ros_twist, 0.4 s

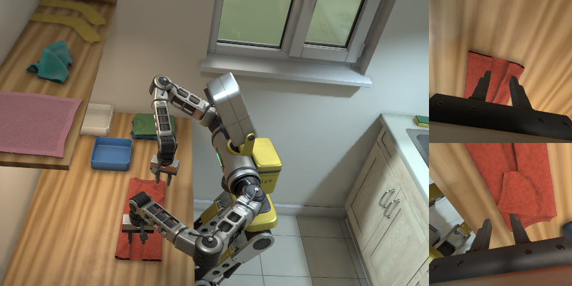R 309 -88 900, 0 0 -100, 91 -41 0, 36. L 449 198 902, 3 -1 -100, 99 -15 3, 37. Base. Camera 583 1169 2226, -27 -72 -64, -96 24 14

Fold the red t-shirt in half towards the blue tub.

right_twist: {linear: {x: 0.000, y: 0.004, z: -0.001}, angular: {x: 0.00, y: 0.00, z: 0.00}}
right_gripper: {position: 0.036}
left_twist: {linear: {x: -0.002, y: 0.004, z: -0.001}, angular: {x: 0.00, y: 0.00, z: 0.00}}
left_gripper: {position: 0.037}
cmd_vel: {linear: {x: -0.055, y: -0.005}, angular: {z: 0.453}}
